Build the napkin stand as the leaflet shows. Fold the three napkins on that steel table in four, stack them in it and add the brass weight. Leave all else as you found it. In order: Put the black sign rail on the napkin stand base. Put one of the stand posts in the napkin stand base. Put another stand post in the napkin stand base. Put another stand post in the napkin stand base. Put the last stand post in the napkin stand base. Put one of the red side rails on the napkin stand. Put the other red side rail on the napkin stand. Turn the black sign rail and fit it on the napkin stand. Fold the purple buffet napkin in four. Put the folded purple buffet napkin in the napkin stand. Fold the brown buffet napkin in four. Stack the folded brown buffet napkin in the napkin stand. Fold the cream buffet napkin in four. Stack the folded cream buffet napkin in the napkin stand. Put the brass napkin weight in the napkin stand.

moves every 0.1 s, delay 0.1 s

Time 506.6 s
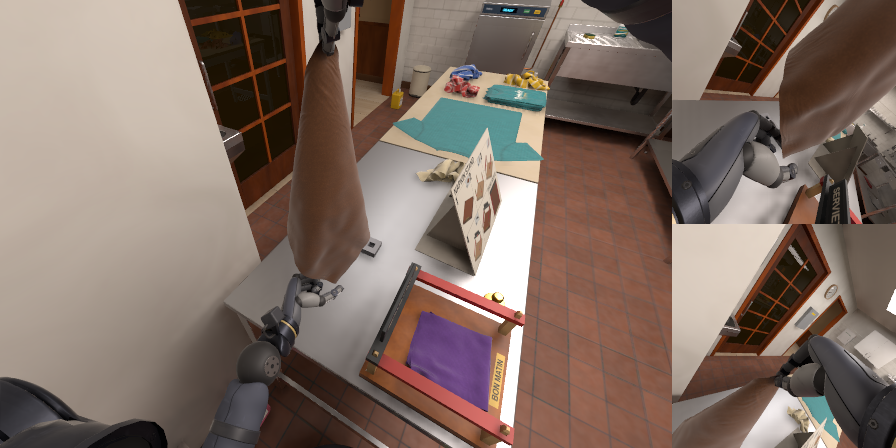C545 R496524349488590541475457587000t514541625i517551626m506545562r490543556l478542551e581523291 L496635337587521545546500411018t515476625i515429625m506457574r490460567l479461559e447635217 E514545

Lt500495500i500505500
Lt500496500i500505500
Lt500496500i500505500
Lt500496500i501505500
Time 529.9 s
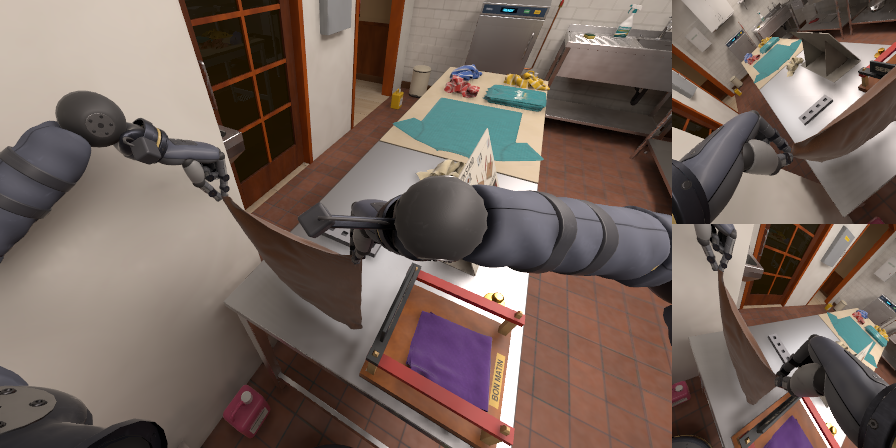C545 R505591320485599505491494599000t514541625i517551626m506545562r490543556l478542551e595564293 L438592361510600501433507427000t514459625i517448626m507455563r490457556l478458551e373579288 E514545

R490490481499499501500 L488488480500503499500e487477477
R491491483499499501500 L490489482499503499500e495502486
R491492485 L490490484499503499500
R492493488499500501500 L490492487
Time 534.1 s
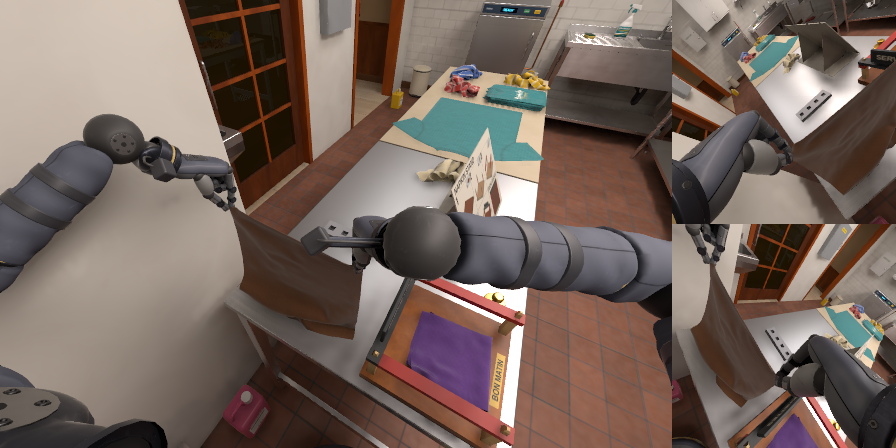C545 R509604325488599506496494600000t514541625i517551626m506545562r490543556l478542551e595570292 L440604366509600501432506427000t514459624i517448626m507455563r490457556l478458551e375583288 E514545

R511521519501502498500e506506495 L512521519
R511521519502503499500e505508495 L511521519502498500500
R511521518502503499500 L510521519
R511520518501502498500 L510520518502498500500
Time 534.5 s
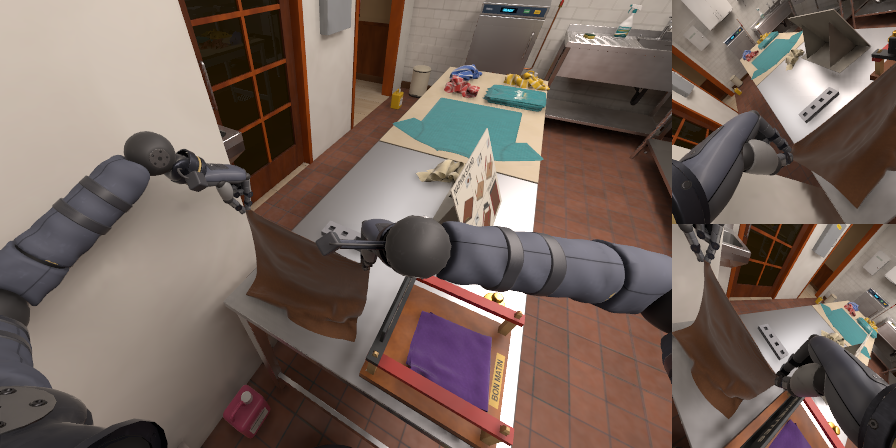C545 R513613334490599508499492600000t514541625i517551626m506545562r490543556l478542551e598574290 L445614374509600503433508426000t514459625i517448626m507455563r490457556l478458551e381591293 E514545

R511520518501502498500 L511520518502498500500
R511520519502503499500 L511520519502498500500
R511520519502503499500 L511520519502498499500
R511520519502503498500 L511520519
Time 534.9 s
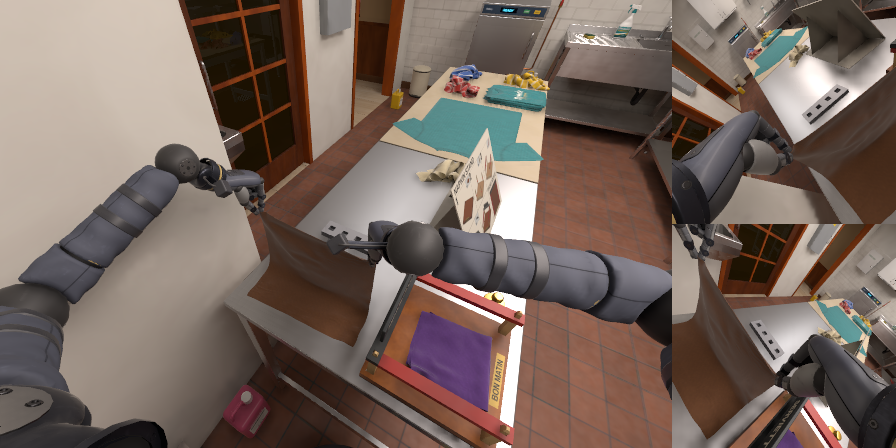C545 R518622342493599510503490599000t514541625i517551626m506545562r490543556l478542551e599578288 L450622383509599505436510424000t514459624i517448626m507455563r490457556l478458551e388597298 E514545

R511520519502503498500 L512520519502498500500
R511520519501502498500e499505499 L512519520503498500500
R512519519501502498500e498504500 L512519519503498500500
R512518520502503499500e498505500 L511519519502498500500
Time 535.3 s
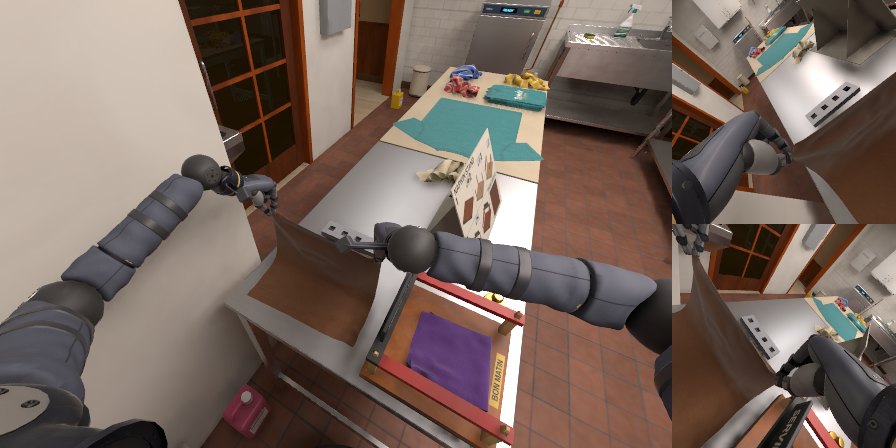C545 R524631350497599512506488599000t514541625i517551626m506545562r490543556l478542551e599582288 L455631392510599508437512423000t514459625i517448626m507455563r490457556l478458551e395602302 E514545

R512520519502503499500 L511519519502498500500
R512519520502503498500 L511519520502498500500
R511519519502503498500 L512519520502498500500
R511519519502503498500 L512519520503498500500
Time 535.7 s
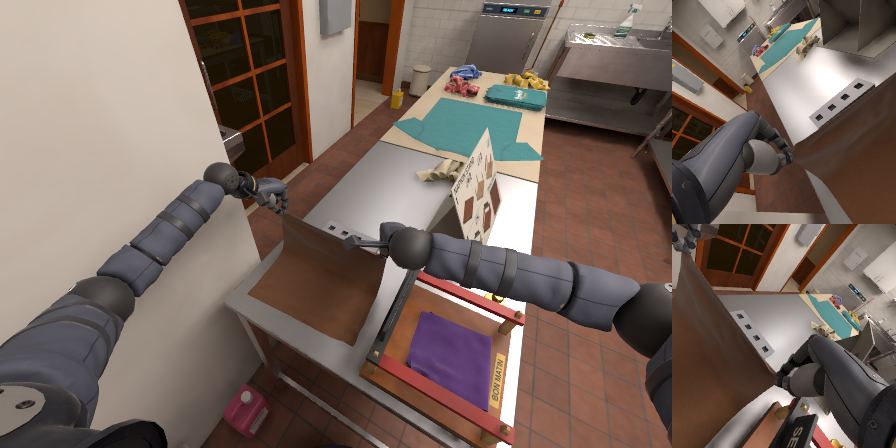C545 R529639359500599514510486598000t514541625i517551626m506545562r490543556l478542551e597584288 L460639400509599511440514421000t514459625i517448626m507455563r490457556l478458551e404605306 E514545

R511518519502502498500 L511518519
R509515516502502499500 L509515515502499499500
R507511511 L507511511
R503505505 L503505505501499500500
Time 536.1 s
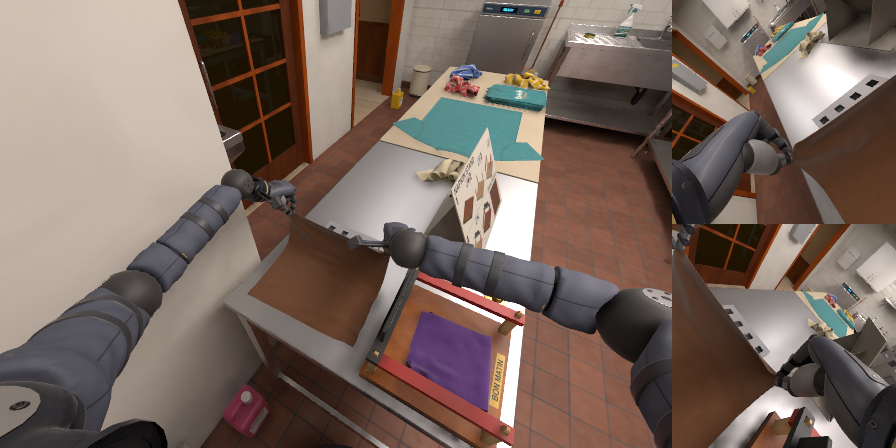C545 R533647367502599517513483598000t514541625i517551626m506545562r490543556l478542551e594588288 L465647408510599513441517421000t514459625i517448626m507455563r490457556l478458551e413607310 E514545

hold
L500500499
R500499499500501499500
L500500500
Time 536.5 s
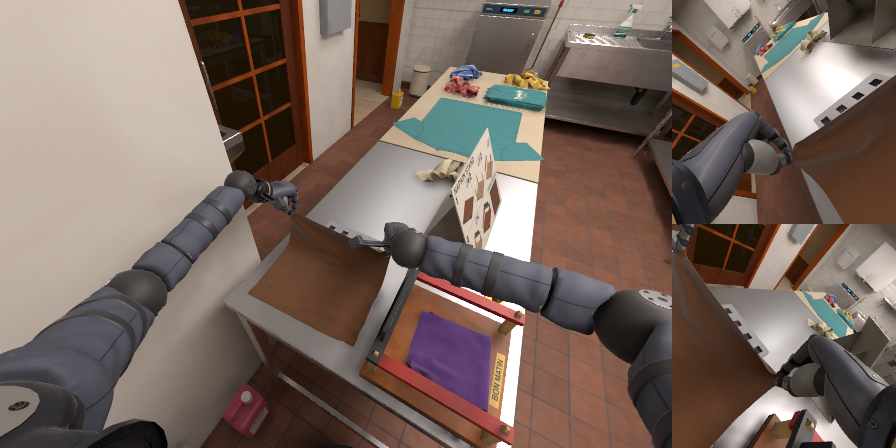C545 R534647368502599517513483598000t514541625i517551626m506545562r490543556l478542551e594588288 L465647409510599514442517421000t514459625i517448626m507455563r490457556l478458551e414607311 E514545

R500500500500500500500
hold
hold
hold
R498497497e501496501 L497497496
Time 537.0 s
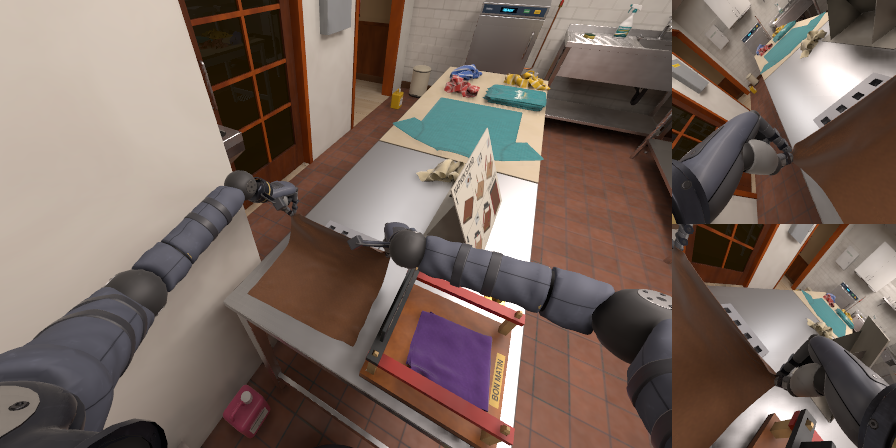C545 R534647368503599517513483598000t514541625i517551626m506545562r490543556l478542551e594588288 L465647409510599514442517421000t514459625i517448626m507455563r490457556l478458551e414607311 E514545

R496493493501500499500e501495501 L495493491501500499500
R494489489501500498500e501495501 L492489485502500499500
R492486486502500498500 L490486481502500499500
R492485485502501498500 L489485479502500499500
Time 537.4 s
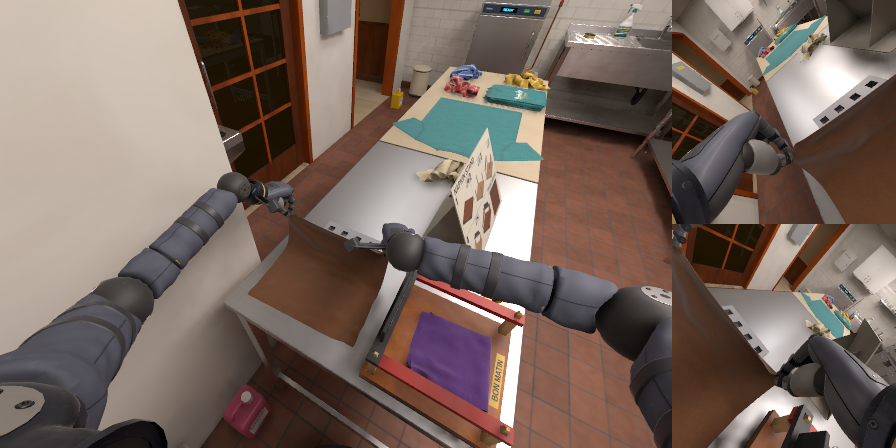C545 R532645365504598518513482597000t514541625i517551626m506545562r490543556l478542551e594587288 L463645405511598516442519421000t514459625i517448626m507455563r490457556l478458551e410608307 E514545

R492487485501501498500 L489486479502500498500
R491490484501500497500 L488490478502500498500
R489493483502500497500 L487493478502500498500
R488497480502501497500e493500504 L487498477502500498500
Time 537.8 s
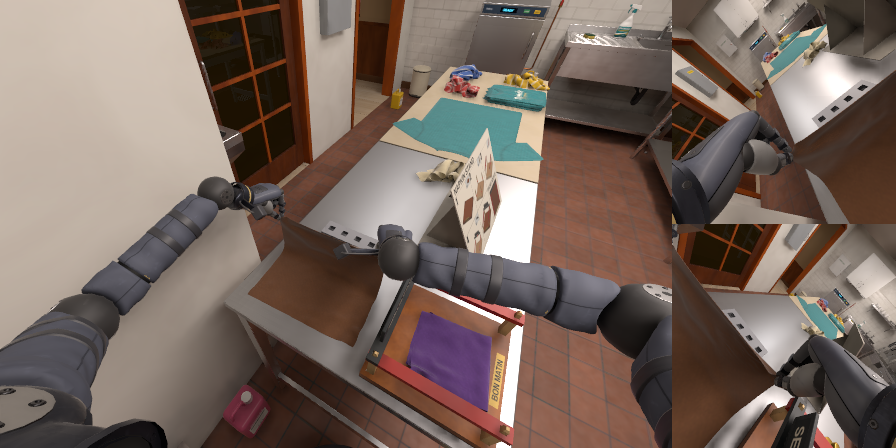C545 R528639358508597521513478597000t514541625i517551626m506545562r490543556l478542551e594586289 L457639395513597519443523422000t514459625i517448626m507455563r490457556l478458551e399608300 E514545

R487502478502501496500 L488502477502500498500
R488506478502501495500 L488507477502500498500
R488511478501501495500 L488511478502500498500
R488513479501502495500 L488512479502500499500
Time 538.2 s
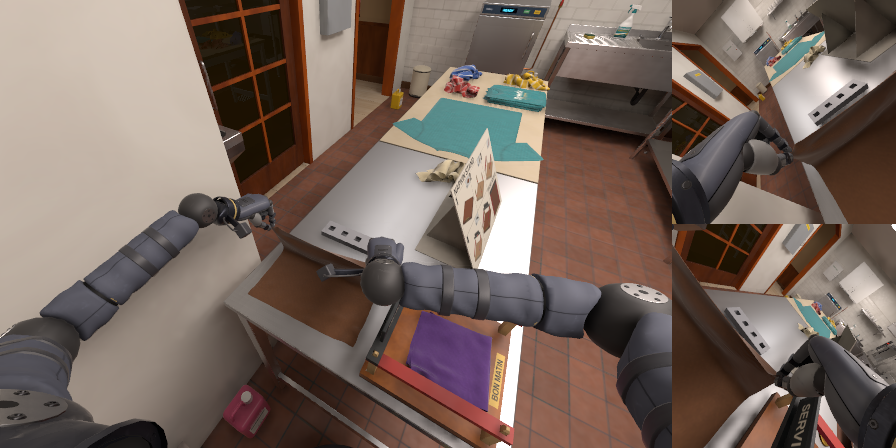C545 R523640348514596524513475596000t514541625i517551626m506545562r490543556l478542551e591588290 L452641385516596523444528422000t514459625i517448626m507455563r490457556l478458551e390607290 E514545

R488514480501502495500 L489513479502501499500
R489514480501501496500e485510502 L489514479502501498500
R489515480501501496500e485510502 L489515480502500498500
R489516481502501496500e484512501 L489517481502500499500
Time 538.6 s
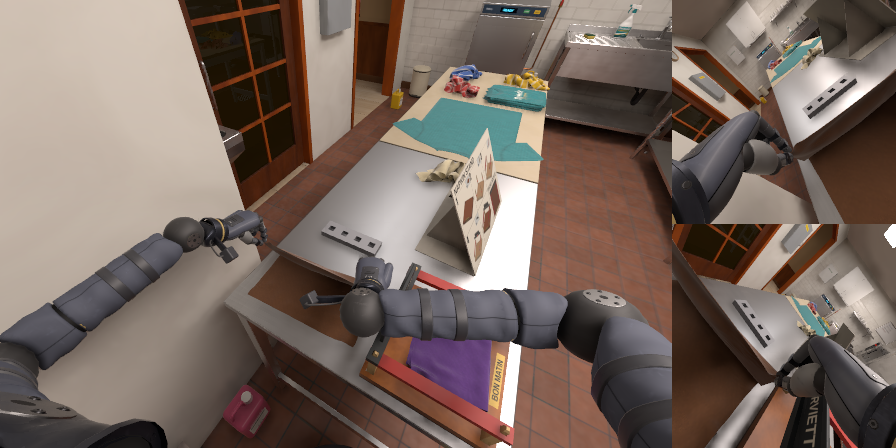C545 R518646340521595525513472595000t514541625i517551626m506545562r490543556l478542551e584593291 L447646376519595526444532424000t514459625i517448625m507455563r490457556l478458551e383606280 E514545

R490518482502501496500 L490518482502500499500
R491519483501501496500 L491519483
R491520483501501496500 L491519484501500499500
R492520484502501496500 L491520485501500499500
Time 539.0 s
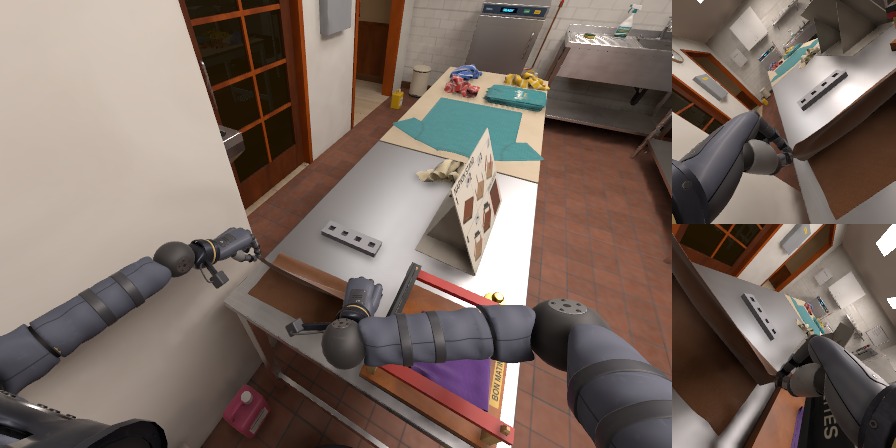C545 R514654332527593527513469594000t514541625i517551626m506545562r490543556l478542551e577599291 L443654368520594528444534425000t514459625i517448625m507455563r490457556l478458551e378604272 E514545

R492520485502501497500 L491520485502500499500
R493516488501501498500 L492516488
R495511491501501498500e490506498 L495511491
R498506495e494501500 L498506496
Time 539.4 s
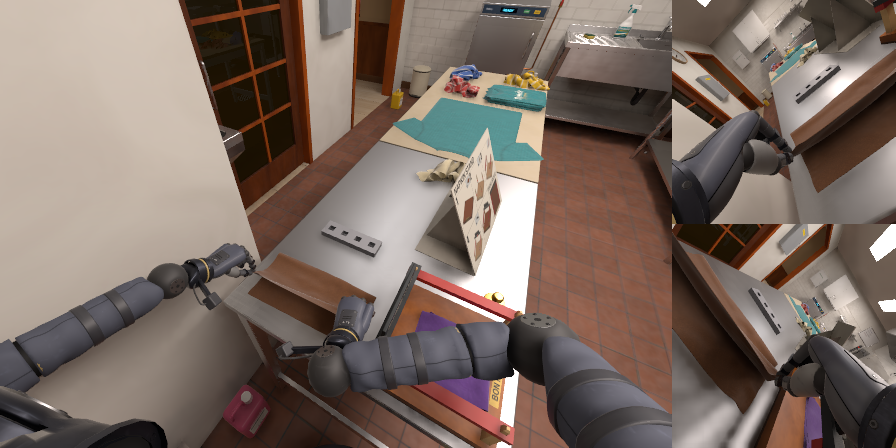C545 R510661326531591528513466593000t514541625i517551626m506545562r490543556l478542551e571605289 L440662363521593530445537425000t514459625i517448625m507455563r490457556l478458551e376602267 E514545

L499503499500500500500
hold
hold
hold
hold
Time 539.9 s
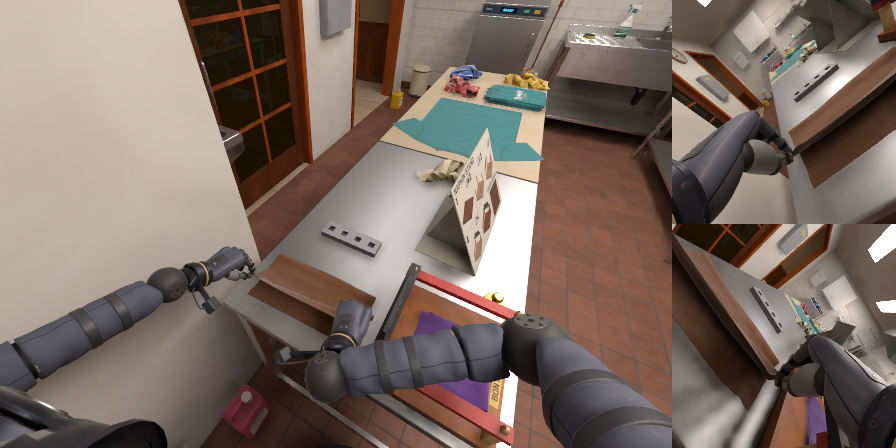C545 R510663326532590529513466593000t514541625i517551626m506545562r490543556l478542551e569606288 L439663362522593530445537425000t514459625i517448625m507455563r490457556l478458551e375601267 E514545

R500503498 L499502498501500499500
R499506495501499500500 L498505496
R497509492502498500500 L497509494502500499500
R496510491502498500500 L497511492503500498500
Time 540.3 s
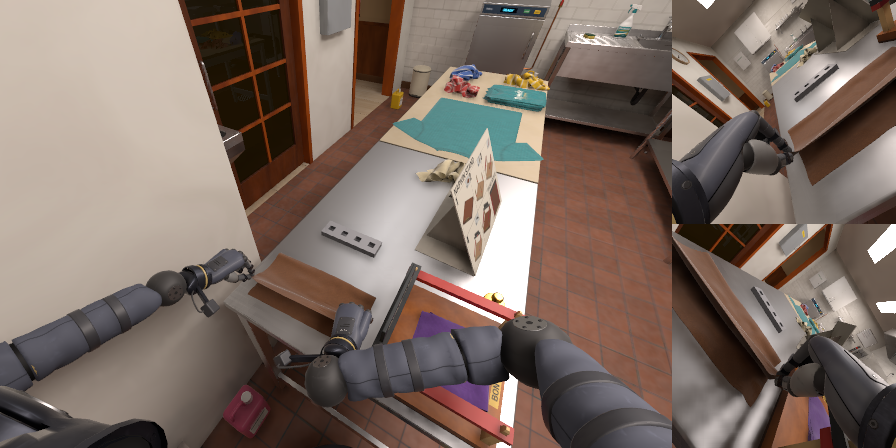C545 R510664324532590530512465593000t514541625i517551626m506545562r490543556l478542551e569607288 L439664361523592531445538426000t514459625i517448625m507455563r490457556l478458551e375601266 E514545

R496512490502499499500 L496511492503500498500
R496512490503499499500e495512492 L495511493503500498500
R496511492e497514490 L495511494
R498509494501499500500e498512490 L496509494501500499500
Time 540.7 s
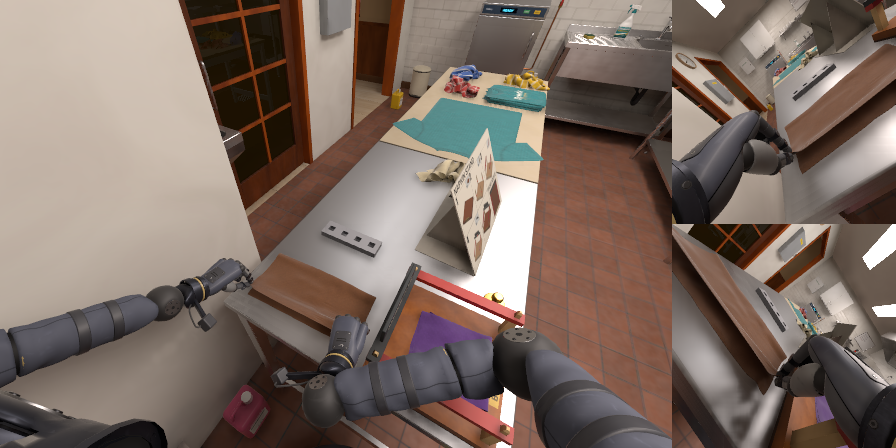C545 R508669321532589533510462592000t514541625i517551626m506545562r490543556l478542551e567611285 L437669358525590535446543427000t514459625i517448625m507455563r490457556l478458551e372593271 E514545

R499508495501500499500e498511491 L498508494501500499500
R499508495e497511491 L498507496
R499506497501500499500e498509491 L499506498501500500500
R499505498e499507492 L499505499
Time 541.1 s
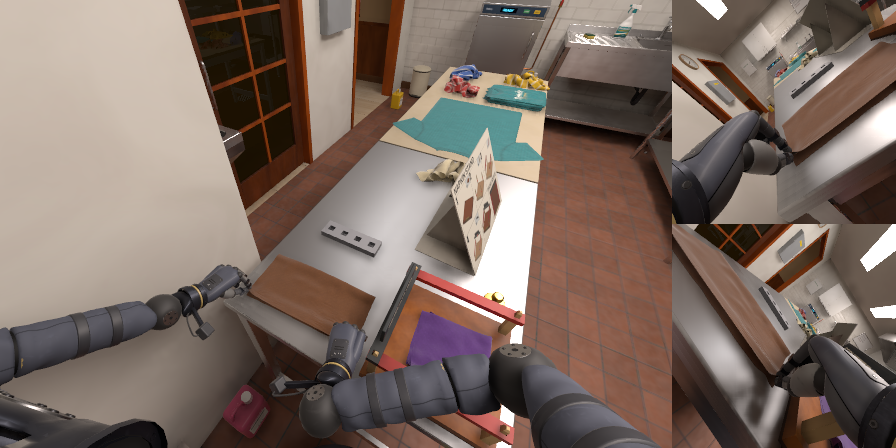C545 R507673319533588535509460591000t514541625i517551626m506545562r490543556l478542551e566616281 L436673356526589536447545428000t514459625i517448625m507455563r490457556l478458551e372591273 E514545

Re500505496
hold
hold
hold
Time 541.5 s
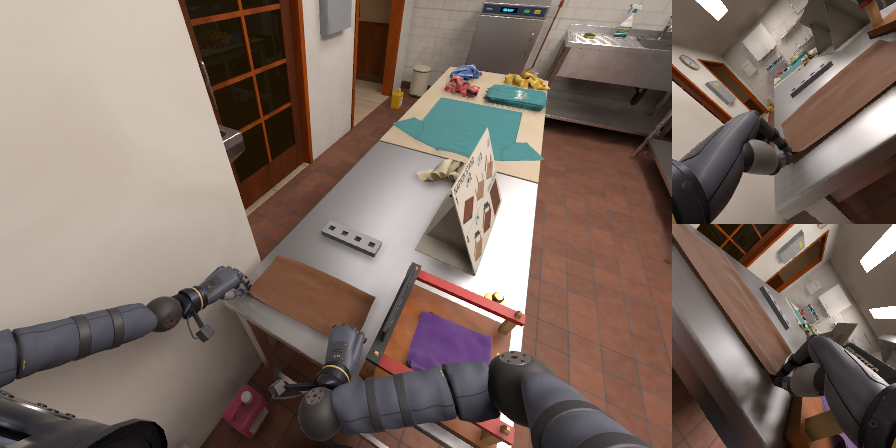C545 R507674318533588535509460591000t514541625i517551626m506545562r490543556l478542551e566618279 L436674356526589537447545428000t514459625i517448625m507455563r490457556l478458551e372592273 E514545

Li501511496
Rt501509497i501492497m500499503r500499502l500499501 Lt501493497i500506498m500501502r500501502l500500501
Rt501499499i500502499m500498507r500498505l501499503e501504495 Lt501502499i499498500m500502507r500502506l500501503
Rt501492499i499509500m500500508r501496507l501497506 Lt501507500i499492500m500501510r500503506l501502507
Rt501491499i499510500m500501507r500498507l501498507 L500500499t501507500i499491500m500500509r500501507
Rt501492499i499509500m500501504 Lt501506500i499492500
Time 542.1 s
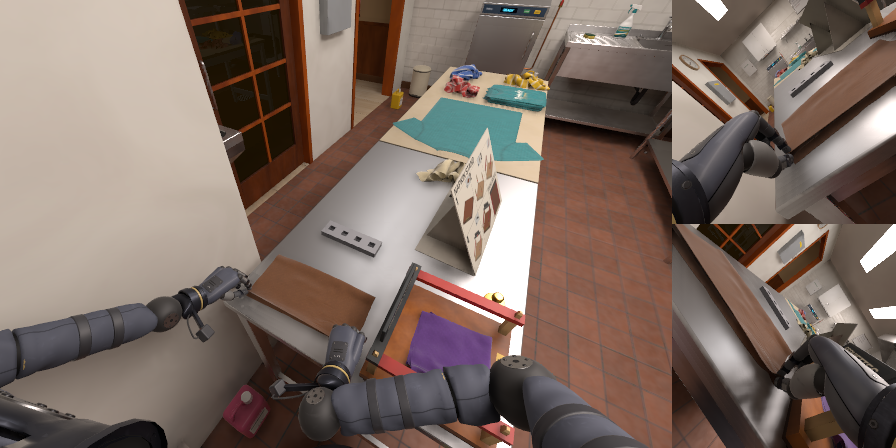C545 R507674318533588535509460591000t515539625i516554625m506543569r490541560l479540554e566619278 L436674356526589537447545428000t515462624i516446625m507457569r490460561l478460555e372592273 E514545

Rt500497500i500503500r500501503 Li499496500r500499503l500500502
Rm500500501r500500502l500500501 Lt500501500i500499500r500500502
Ri500499500m500499501
hold
Rm500499501e501505494
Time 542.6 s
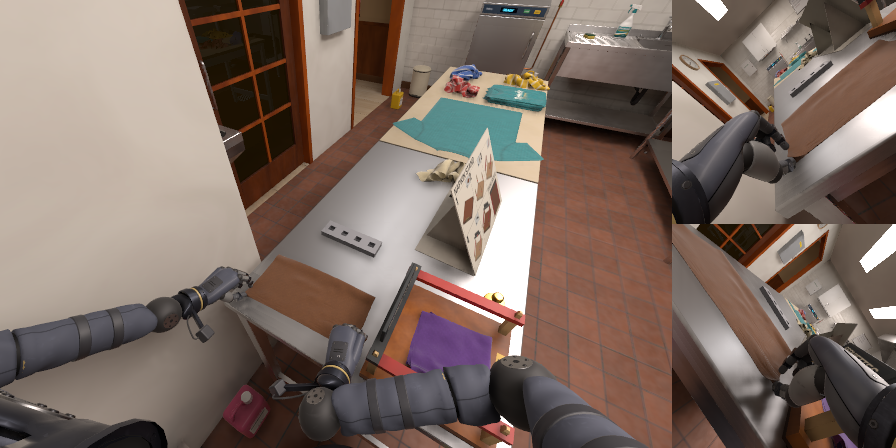C545 R507674318533588535509460591005t515532624i516561625m506544573r490540566l479539559e566619278 L436674356526589537447545428005t515468624i516439625m507456574r490460566l479461559e372592273 E514545

hold
R500500499e501507492 L500499499
R498498498e500507492 L499498497
R496497495e497507492 L497498495
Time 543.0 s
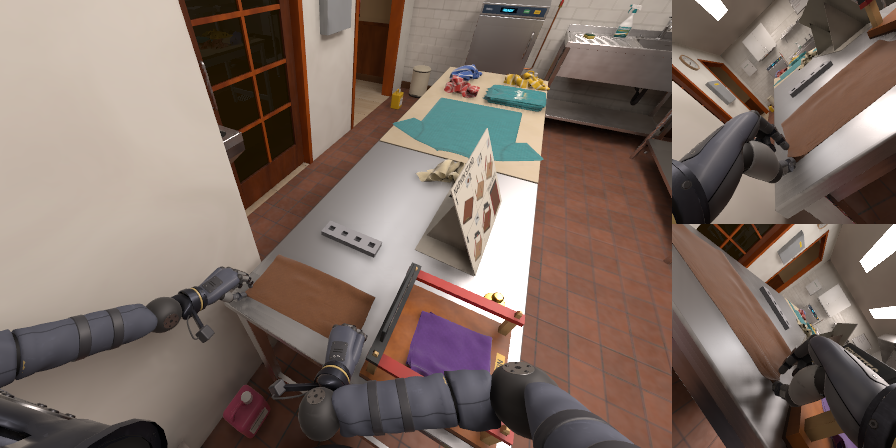C545 R506674318533588535509460591005t515532624i516561625m506543574r490540566l479539559e567621276 L436674356526589537447545428005t515468624i516439625m507456574r490460566l479461559e372592273 E514545

R493496494e495506493 L495497493
R491495492e493507493 L494496491
R491493492e493507493 L495494490
R491492492e494506493 L496492491
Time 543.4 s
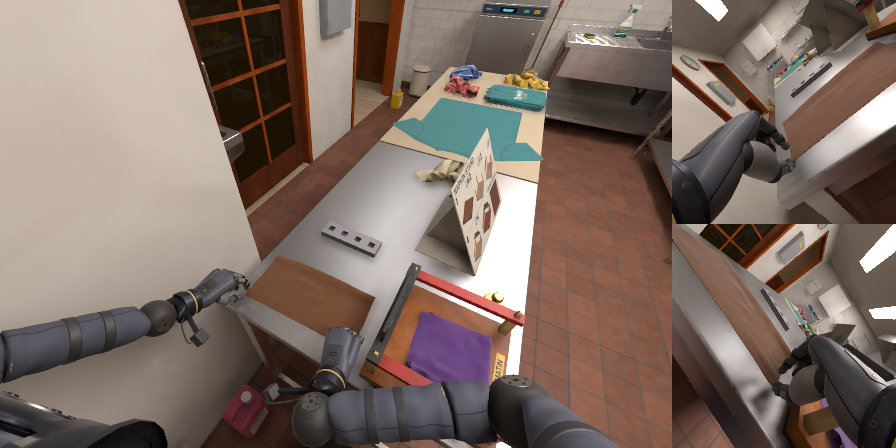C545 R504672316533588535509460591005t515532624i516561625m506543574r490540566l479539559e565624272 L434673353526589537447545428005t515468624i516439625m507456574r490460566l479460559e370589272 E514545

R489486494497497502500e497505494 L498487494497503502500
R486480496493494503500e501503496 L499481497494506504500
R486476498492493504500e501499501 L501477498494508505500
R488477499493494504500 L502478498494507505500
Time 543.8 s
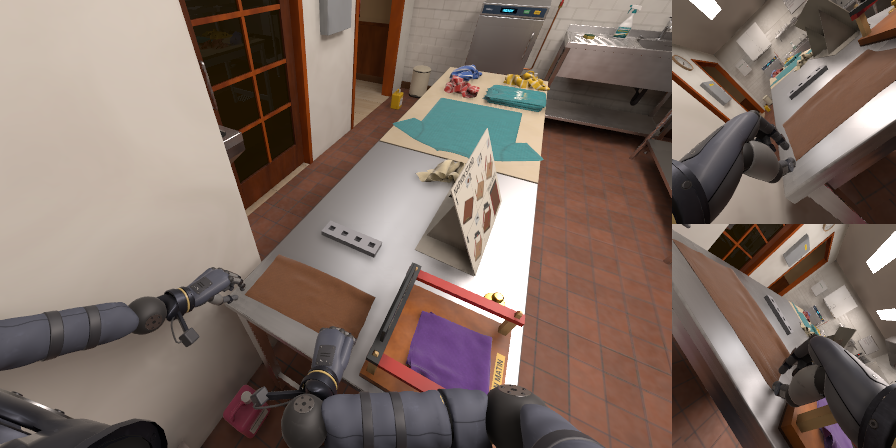C545 R499666313530590532506465593005t515532624i516561625m506543574r490540566l479539559e564626270 L432667350525591532442540429005t515468624i516439625m507456574r490460566l479461559e368581273 E514545

R490481499494495503500 L502482499495506504500
R492486499495496502500 L501487499496504503500
R496493500 L500493499
R499498500 L500498499
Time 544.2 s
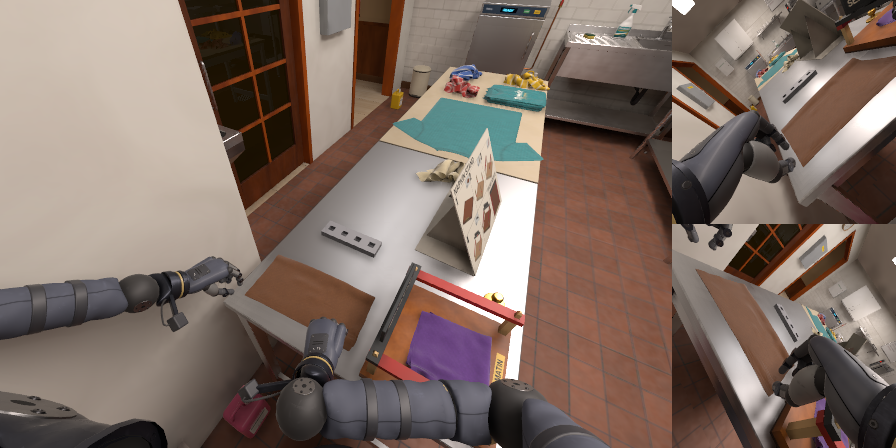C545 R494658312523594525500474597005t515532624i516561625m506543574r490540566l479539559e563624272 L432659349521595523434531432005t515468624i516439625m507456574r490460566l479460559e367571276 E514545

hold
hold
R499499501499498501500t500491500i499509500 L504498502500503501500t500508500i499491500
R498497503499497501500t500483500i499518500 L507497504499505501500t500516500i499483500
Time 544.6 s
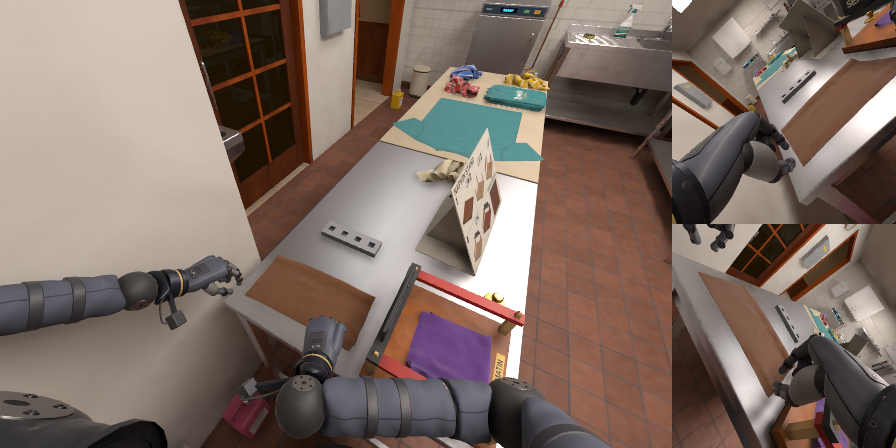C545 R493657312523594525500474597005t515532624i516561625m506543574r490540566l479539559e563624272 L432659349521595522434531432005t515468624i516439625m507456574r490460566l479460559e367570276 E514545

R498497504499496501500t500476500i499525500 L508496506499505501500t500523500i499476500
R497497504498496501500t500480500i500520500 L509497506499505501500t500520500i500480500
R497497504498495501500 L509496506499506502500
R496496504498495501500 L508496506499506502500
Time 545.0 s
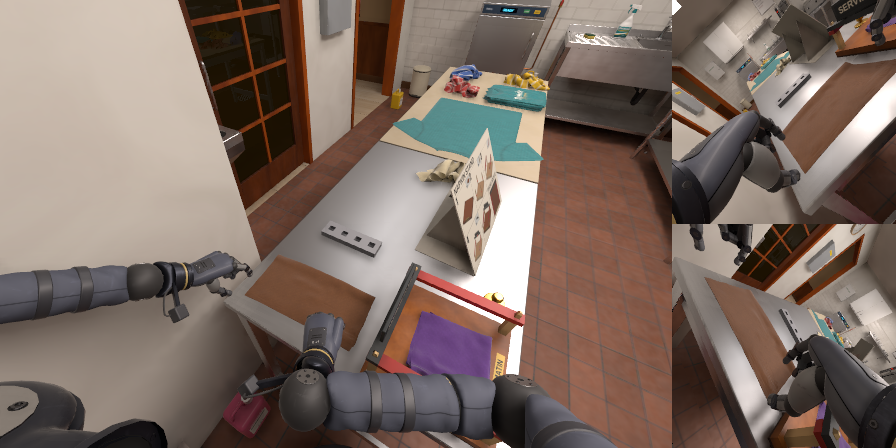C545 R492656314520595524495477597039t515510625i515585625m506543574r490540566l479539559e565623273 L436658351521596520429529436038t515489625i515415626m507456574r490460566l479461559e368568281 E514545

R497496504498495501500 L508495506499506502500e505497512
R497496505498495501500 L509496506499506502500e505498512
R496495507498493501500 L513495508499509503500e508495518
R493493509496490502500 L519492513498513504500e512492525
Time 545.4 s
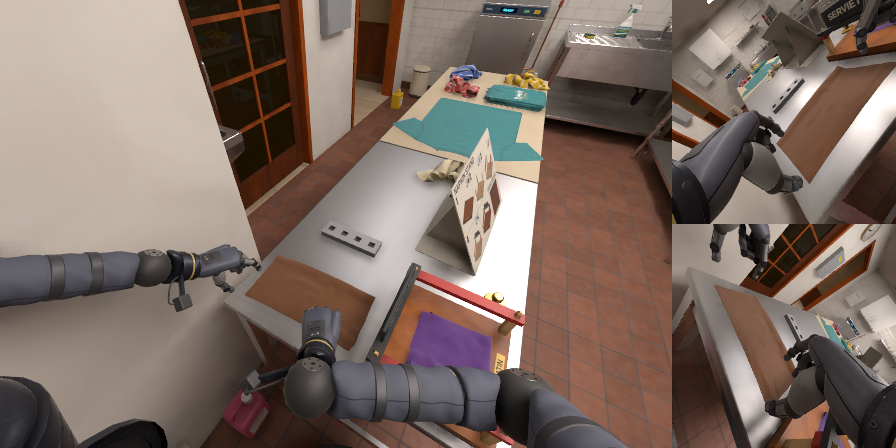C545 R490655316517596523488479597046t515505624i515589625m506543574r490540566l479539559e566622275 L439656353520597517422526443046t515495625i515411625m507456574r490460566l479460559e370566286 E514545

R491492511495488502500 L522490516497515505500e517491531
R491491513495488502500 L522490517497515505500e520488533
R492491512495487503500 L523490516498515505500e522490532
R491491511495487503500 L523490515498516505500
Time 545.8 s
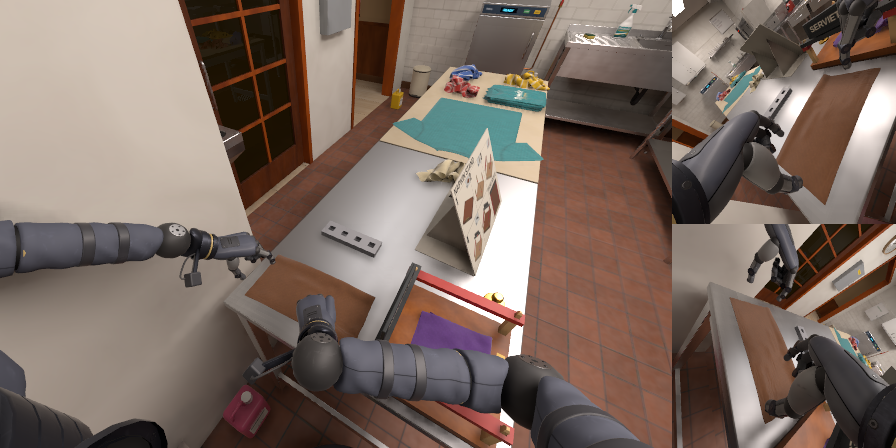C545 R487652320511598519472485595046t515505624i515589625m506543574r490540566l479539559e568617279 L448652359516598510410519460046t515495625i515411625m507456574r490460566l479460559e377563298 E514545

R491492511495487502500 L523490514498516505500
R491494512495487502500e505486510 L524490515498515504500
R493496513495488503500e506486509 L524493513498515504500
R493498512495488503500 L525497510498516504500
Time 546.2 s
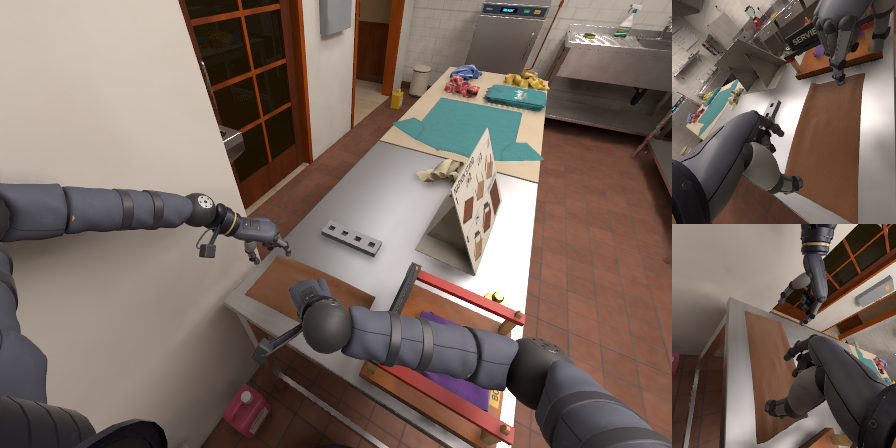C545 R482648325505599513454491588046t515505624i515589625m506543574r490540566l479539559e571612283 L458648366511599504402511482046t515495625i515411625m507456574r490460566l479460559e388559311 E514545

R492501512496487502500 L524500506499516504500
R491502513497487501500 L522503503500516503500
R491505513498487500500 L521506500500516502500
R492507513498487500500 L521509498500516502500
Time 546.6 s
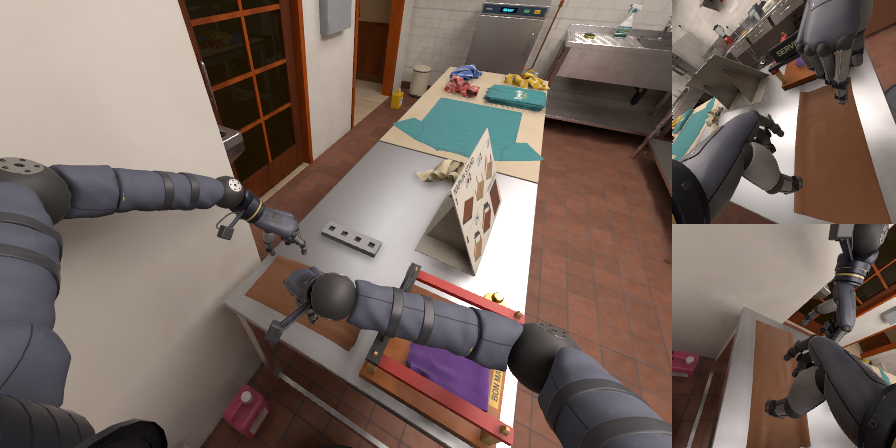C545 R479649330500600507438495579046t515505624i515589625m506543574r490540566l479539559e571608287 L467648368505600500400505506046t515495625i515411625m507456574r490460566l479460559e400560320 E514545

R493510512497488500500 L522511497501516502500
R493511513497488500500 L523512496501516502500
R493512513498487500500 L523513495500516502500
R493512513498487500500 L522513495500517502500
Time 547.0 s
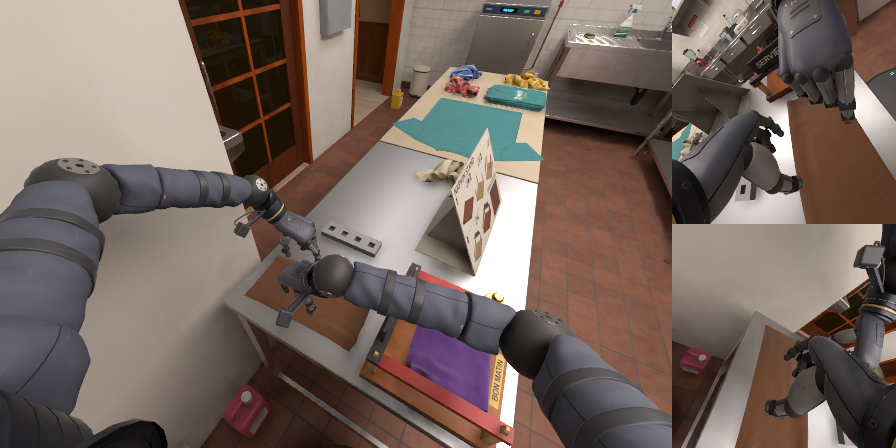C545 R475653336500600503424498566046t515505624i515589625m506543574r490540566l479539559e569604290 L477653367502600500405502530046t515495625i515411625m507456574r490460566l479460559e412564326 E514545

R494510511498489500500 L519511496501514502500
R496508509499492500500 L514508497501511501500
R497505505500495500500 L508504497500507500500
L503501498
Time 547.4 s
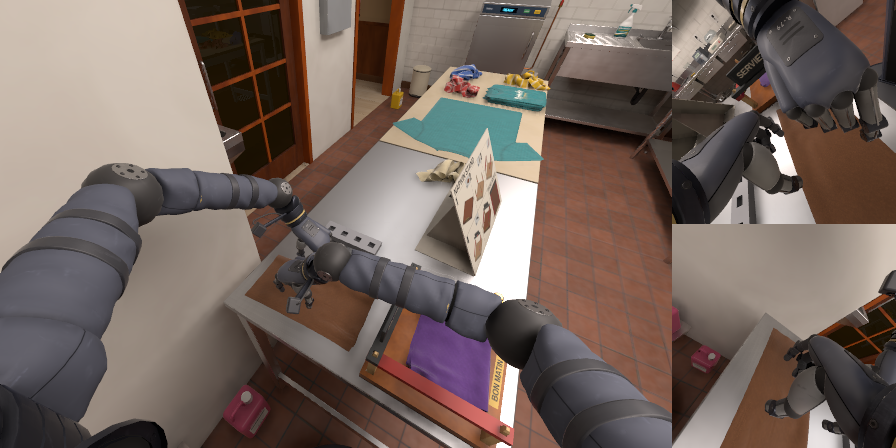C545 R473657341500600500415500552046t515505624i515589625m506543574r490540566l479539559e564602292 L485658365500600500413500549046t515495625i515411625m507456574r490460566l479460559e423569329 E514545

hold
L500500500
hold
R500503500 L500503500
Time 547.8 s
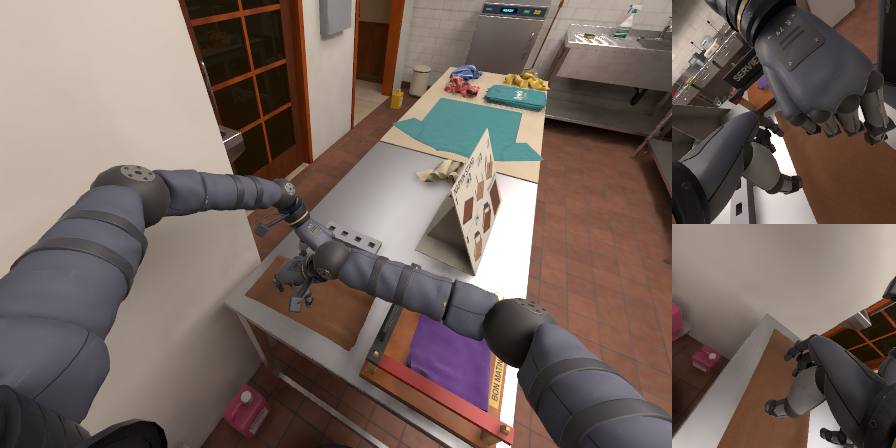C545 R472658341500600500414500551046t515505624i515589625m506543574r490540566l479539559e564601293 L486658365500600500414500551046t515495625i515411625m507456574r490460566l479460559e424569330 E514545

R500508500500499500500 L500508500500499501500
R500515499 L499515500
R500521499500499500500e496505498 L499521500500499500500
R500524499500498500500 L499524500500498500500
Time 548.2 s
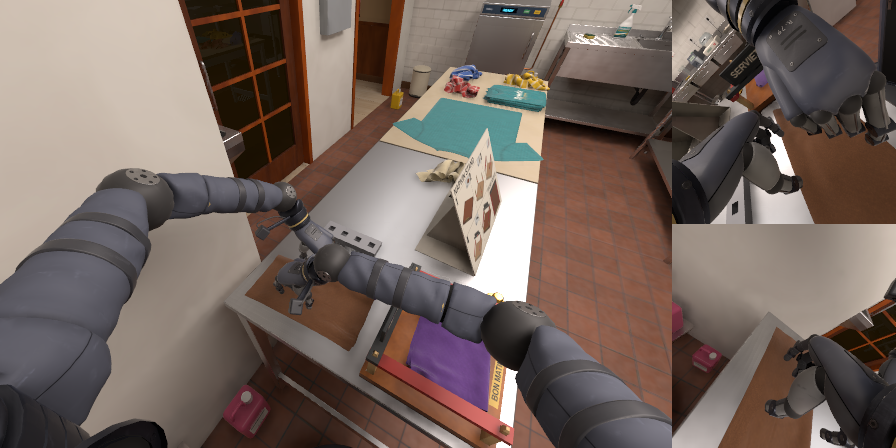C545 R472660341500600500413500550046t515505624i515589625m506543574r490540566l479539559e563603292 L486660365499600500414499551046t515495625i515411625m507456574r490460566l479460559e425572330 E514545

R500524500 L499525500
R500521500500499500500 L499521500501499500500
R500514500 L500514500
R500509499 L500509500
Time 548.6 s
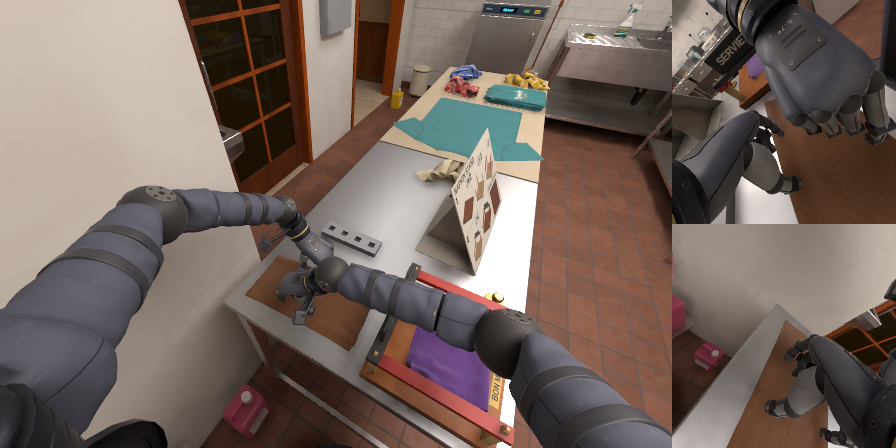C545 R472670341500600500412500548046t515505624i515589625m506543574r490540566l479539559e560606290 L485671365499600500413500549046t515495625i515411625m507456574r490460566l479460559e428579329 E514545

R500508499 L500508500
R500507500 L500507500
R500505500 L500504500
R500503500 L500502500
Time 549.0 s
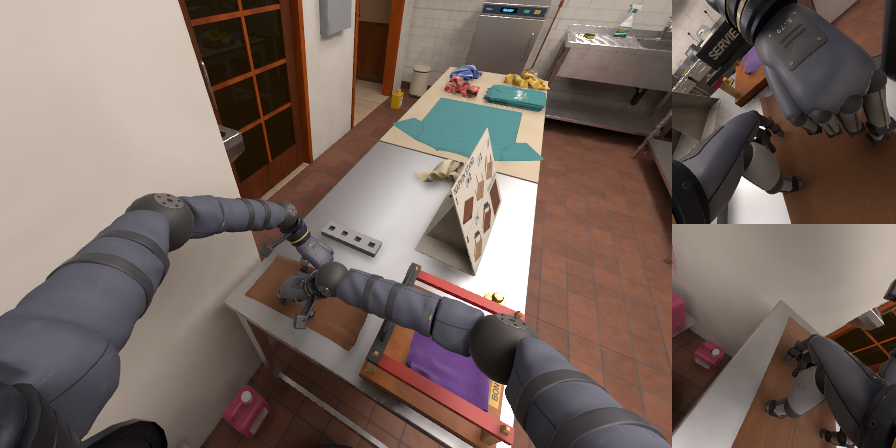C545 R472675341500600500412500548046t515505624i515589625m506543574r490540566l479539559e559607289 L485675366499600500413499549046t515495625i515411625m507456574r490460566l479460559e429581329 E514545

hold
hold
Rt500501500i500499500
Rt500505500i500495500 Lt500496500i500505500
hold
